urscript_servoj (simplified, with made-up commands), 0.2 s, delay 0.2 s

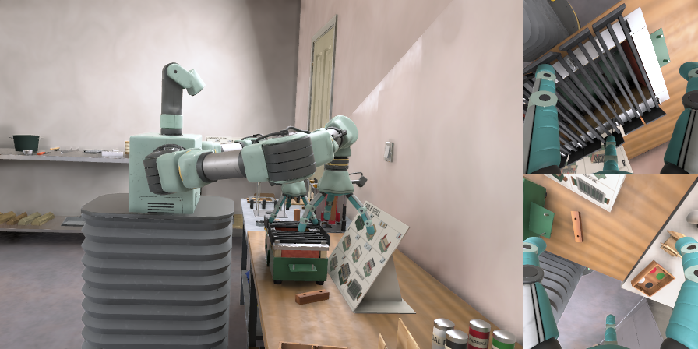R joints 103 45 -88 107 -119 120 -64, 467 -219 250, 0 1 -100, -5 -100 -1, 142, tips 0 -97 137, 84 49 137, -84 48 137. L joints 95 51 -91 119 -131 122 116, 428 271 168, -1 14 -99, -1 99 14, 142, tips 0 100 135, 79 -46 144, -80 -46 143. Torso joints 355. Base. Camera 205 -1334 517, 7 99 -12, 100 -6 4
right: servoj([1.8057, 0.7834, -1.5434, 1.8750, -2.0689, 2.0938, -1.1239])
right: rq_move(0)
right: set_thumb([0.000, -0.097, 0.137])
right: set_index([0.084, 0.049, 0.137])
right: set_middle([-0.084, 0.048, 0.137])
left: servoj([1.6525, 0.8950, -1.5942, 2.0759, -2.2856, 2.1230, 2.0280])
left: rq_move(0)
left: set_thumb([0.000, 0.100, 0.135])
left: set_index([0.079, -0.046, 0.144])
left: set_middle([-0.080, -0.046, 0.143])
set_torso([0.355])
set_base([0.000, 0.000, 0.0000])

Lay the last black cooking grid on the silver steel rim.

right: set_index([0.084, 0.048, 0.137])
left: servoj([1.6137, 0.8903, -1.5940, 2.0760, -2.3023, 2.0930, 2.0503])
left: set_thumb([0.000, 0.100, 0.134])
left: set_index([0.100, -0.050, 0.119])
left: set_middle([-0.102, -0.051, 0.117])
set_base([0.000, 0.000, -0.0002])
